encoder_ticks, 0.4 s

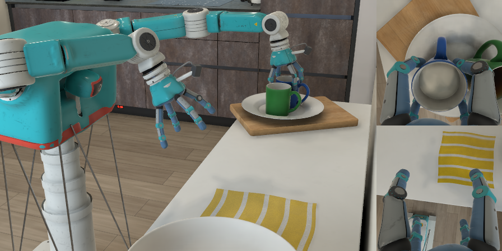R joints 102 68 -81 108 -97 70 13, 554 -223 164, 49 7 -87, -52 -78 -35, 126, tips 0 -72 123, 73 0 123, 0 72 124, -68 0 126. L joints 92 50 -77 44 -86 78 -36, 683 367 100, 26 -2 -97, 62 -76 18, 73, tips 0 40 123, 40 0 123, 0 -46 123, -47 0 123. Torso joints 319. Camera 932 -1160 572, -35 86 -37, 93 36 -2
3210,2823,1125,3277,941,2847,2198,126,0,-72,123,73,0,123,0,72,124,-68,0,126,3096,2617,1176,2550,1075,2936,1634,73,0,40,123,40,0,123,0,-46,123,-47,0,123,319

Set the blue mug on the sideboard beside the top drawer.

3211,2824,1125,3278,941,2847,2198,126,0,-73,123,73,0,123,0,72,123,-72,0,123,3098,2618,1177,2548,1075,2938,1631,57,0,10,111,-3,0,102,0,-1,105,-2,0,107,319
